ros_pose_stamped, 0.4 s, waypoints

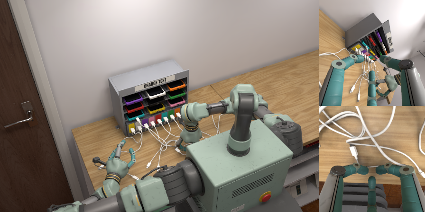R 404 -53 24, 0 0 -100, -45 -89 0, 19, tips 0 -17 133, 16 9 133, -15 9 133. L 445 244 150, 82 -58 0, 0 0 100, 44, tips 0 30 147, 26 -15 146, -26 -15 146. Base. Camera -544 495 1253, 69 -30 -66, -42 -91 -3
right_pose: {position: {x: 0.4038, y: -0.0529, z: 0.0243}, orientation: {x: -0.972, y: 0.233, z: 0.000, w: 0.001}}
right_gripper: {position: 0.0194}
right_thumb: {thumb_x: 0.0000, thumb_y: -0.0170, thumb_z: 0.1328}
right_index: {index_x: 0.0158, index_y: 0.0091, index_z: 0.1327}
right_middle: {middle_x: -0.0153, middle_y: 0.0091, middle_z: 0.1330}
left_pose: {position: {x: 0.4448, y: 0.2440, z: 0.1496}, orientation: {x: 0.627, y: 0.325, z: 0.325, w: 0.629}}
left_gripper: {position: 0.0438}
left_thumb: {thumb_x: 0.0000, thumb_y: 0.0296, thumb_z: 0.1469}
left_index: {index_x: 0.0259, index_y: -0.0151, index_z: 0.1462}
left_middle: {middle_x: -0.0261, middle_y: -0.0150, middle_z: 0.1465}
base: {forward: 0.0000, left: 0.0000, turn_left: 0.000}

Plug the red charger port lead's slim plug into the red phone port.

right_pose: {position: {x: 0.4029, y: -0.0529, z: -0.0016}, orientation: {x: -0.972, y: 0.234, z: -0.001, w: 0.002}}
right_gripper: {position: 0.0131}
right_thumb: {thumb_x: 0.0000, thumb_y: -0.0162, thumb_z: 0.1332}
right_index: {index_x: 0.0141, index_y: 0.0081, index_z: 0.1328}
right_middle: {middle_x: -0.0138, middle_y: 0.0079, middle_z: 0.1331}
left_pose: {position: {x: 0.4448, y: 0.2438, z: 0.1497}, orientation: {x: 0.627, y: 0.325, z: 0.325, w: 0.629}}
left_gripper: {position: 0.0435}
left_thumb: {thumb_x: 0.0000, thumb_y: 0.0297, thumb_z: 0.1469}
left_index: {index_x: 0.0262, index_y: -0.0153, index_z: 0.1463}
left_middle: {middle_x: -0.0256, middle_y: -0.0146, middle_z: 0.1470}
base: {forward: 0.0001, left: 0.0000, turn_left: 0.000}
